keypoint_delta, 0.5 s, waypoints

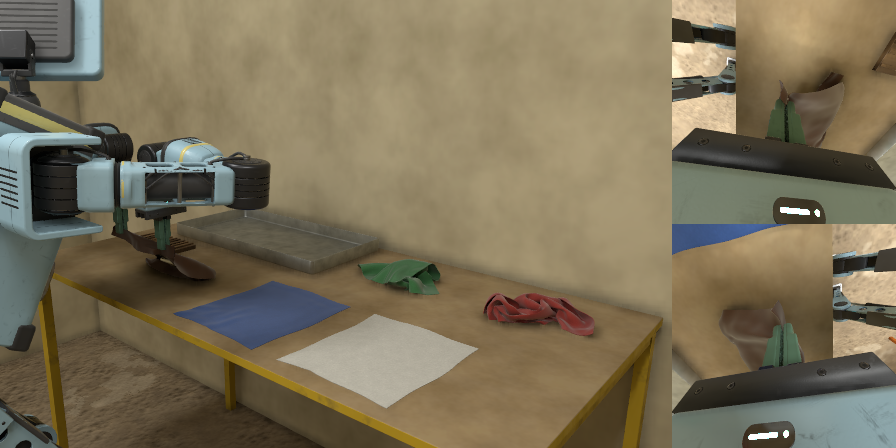R -409 440 1454, 0 100 1, -65 0 -76, 2. L -548 434 1574, 0 100 -1, 65 0 76, 2. Base. Camera 1366, 0 26 97, 100 -1 0

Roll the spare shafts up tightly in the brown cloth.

R499504499497500497503500503 L498504498497500497503500504
